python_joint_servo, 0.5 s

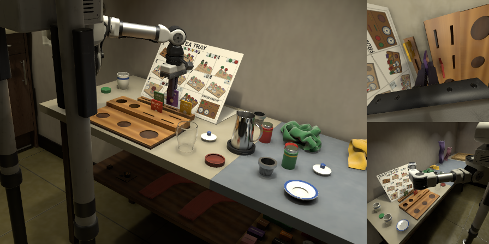R joints -58 92 96 100 89 84 49, 752 80 112, 0 0 -100, -100 -1 0, 5. Torso joints 683. Base. Camera -326 -719 611, 75 51 -42, 59 -80 7
arm.servo_j([-1.018, 1.606, 1.670, 1.737, 1.552, 1.470, 0.848])
arm.gripper.move(0.005)
torso.move(0.683)
base.move(0.000, 0.000, 0.000)

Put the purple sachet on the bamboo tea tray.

arm.servo_j([-1.015, 1.595, 1.697, 1.895, 1.584, 1.444, 0.685])
arm.gripper.move(0.000)
